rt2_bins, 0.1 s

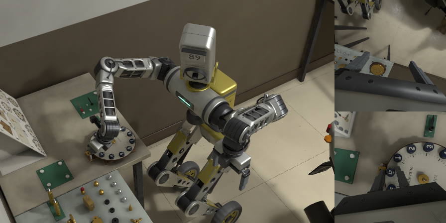R 498 -122 47, 14 -48 -87, -96 -28 -1, 32. L 325 466 334, 0 0 -100, 0 100 0, 110. Base. Camera 1021 1009 1469, -45 -55 -70, -78 62 1

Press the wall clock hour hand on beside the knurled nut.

0 128 128 131 129 128 129 169 128 128 128 128 128 128 0 128 128 128
